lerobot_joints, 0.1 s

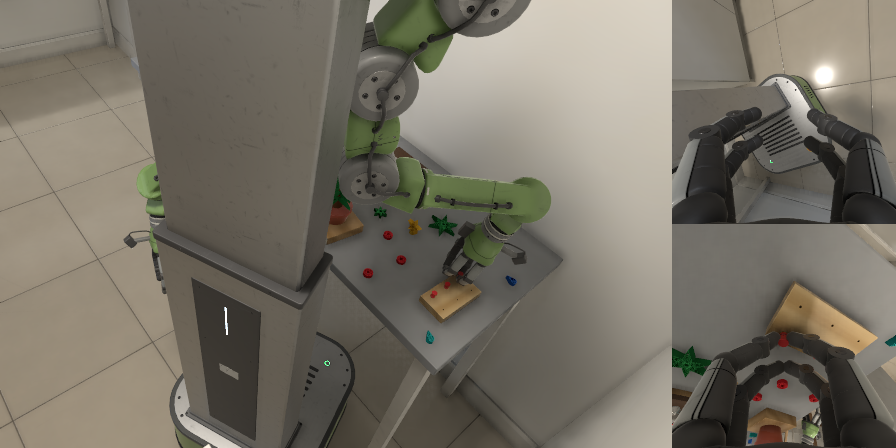R joints 61 -34 27 93 144 122 -108, 186 -340 821, -2 22 -98, -100 -9 0, 5, tips 19 -10 146, 18 10 146, -18 6 144, -18 -7 144. L joints 100 -8 -1 47 135 62 -45, -29 273 600, -33 -26 -91, 54 74 -41, 50, tips 18 33 147, 18 -33 147, -18 -33 147, -18 33 147. Torso joints 844. Base. Camera -561 -285 1630, 66 20 -73, 43 -89 13
{"right_j1.pos": 60.9, "right_j2.pos": -33.7, "right_j3.pos": 27.1, "right_j4.pos": 93.4, "right_j5.pos": 143.5, "right_j6.pos": 121.8, "right_j7.pos": -107.7, "right_grip.pos": 4, "right_thumb_x.pos": 18.9, "right_thumb_y.pos": -10.4, "right_thumb_z.pos": 146.4, "right_index_x.pos": 18.4, "right_index_y.pos": 10.3, "right_index_z.pos": 146.1, "right_middle_x.pos": -18.4, "right_middle_y.pos": 6.0, "right_middle_z.pos": 144.1, "right_ring_x.pos": -18.4, "right_ring_y.pos": -6.8, "right_ring_z.pos": 144.1, "left_j1.pos": 100.4, "left_j2.pos": -8.2, "left_j3.pos": -1.0, "left_j4.pos": 46.7, "left_j5.pos": 135.4, "left_j6.pos": 62.0, "left_j7.pos": -44.8, "left_grip.pos": 40, "left_thumb_x.pos": 18.4, "left_thumb_y.pos": 33.1, "left_thumb_z.pos": 146.6, "left_index_x.pos": 18.4, "left_index_y.pos": -33.0, "left_index_z.pos": 146.7, "left_middle_x.pos": -18.4, "left_middle_y.pos": -33.0, "left_middle_z.pos": 146.7, "left_ring_x.pos": -18.4, "left_ring_y.pos": 32.8, "left_ring_z.pos": 146.7, "t1.pos": 843.9, "forward.pos": 0.0, "left.pos": 0.0, "turn_left.pos": 0.0}

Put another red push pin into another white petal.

{"right_j1.pos": 60.8, "right_j2.pos": -34.4, "right_j3.pos": 28.1, "right_j4.pos": 94.2, "right_j5.pos": 142.5, "right_j6.pos": 123.5, "right_j7.pos": -108.5, "right_grip.pos": 0, "right_thumb_x.pos": 18.9, "right_thumb_y.pos": -3.4, "right_thumb_z.pos": 143.4, "right_index_x.pos": 18.4, "right_index_y.pos": 0.3, "right_index_z.pos": 142.2, "right_middle_x.pos": -18.4, "right_middle_y.pos": 1.0, "right_middle_z.pos": 142.1, "right_ring_x.pos": -18.4, "right_ring_y.pos": -1.8, "right_ring_z.pos": 142.1, "left_j1.pos": 100.4, "left_j2.pos": -8.1, "left_j3.pos": -1.0, "left_j4.pos": 46.6, "left_j5.pos": 135.4, "left_j6.pos": 62.0, "left_j7.pos": -44.8, "left_grip.pos": 40, "left_thumb_x.pos": 18.4, "left_thumb_y.pos": 32.9, "left_thumb_z.pos": 146.5, "left_index_x.pos": 18.4, "left_index_y.pos": -33.3, "left_index_z.pos": 146.7, "left_middle_x.pos": -18.4, "left_middle_y.pos": -33.3, "left_middle_z.pos": 146.7, "left_ring_x.pos": -18.4, "left_ring_y.pos": 33.1, "left_ring_z.pos": 146.7, "t1.pos": 843.9, "forward.pos": 0.1, "left.pos": -0.1, "turn_left.pos": 0.0}
